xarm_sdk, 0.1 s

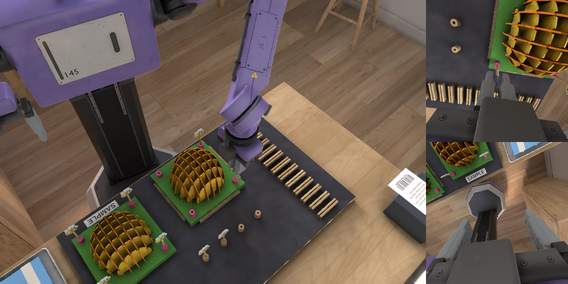R 340 -199 302, 0 0 -100, 0 -100 0, 94. L 481 214 119, 0 -2 -100, -97 -23 1, 14. Base. Camera 847 -24 847, -51 24 -82, 44 90 -1
right.set_servo_cartesian([339.8, -199.4, 301.7, -180.0, 0.0, -0.1])
right.set_gripper_position(850)
left.set_servo_cartesian([481.3, 213.7, 119.1, 179.5, -0.8, -76.7])
left.set_gripper_position(126)
base.move(0.0, 0.0, 0.0)

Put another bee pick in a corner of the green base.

right.set_servo_cartesian([339.7, -199.4, 301.7, -180.0, 0.0, -0.1])
left.set_servo_cartesian([481.3, 213.7, 119.5, 179.5, -0.9, -76.7])
base.move(-0.1, 0.0, 0.0)
